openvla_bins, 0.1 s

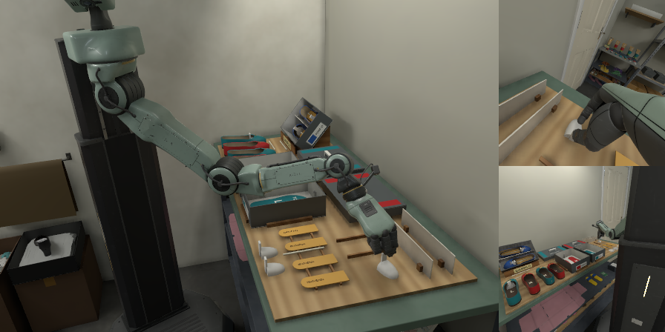R 375 228 1089, 31 83 46, 30 37 -88, 4, tips 20 39 148, 21 73 150, 8 52 90, -13 48 80. Base. Camera 767, -7 -91 -41

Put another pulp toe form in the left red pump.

128 130 130 128 128 128 9 128 128 128 128 128 128 128 128 128 128 128 128 128 128 128
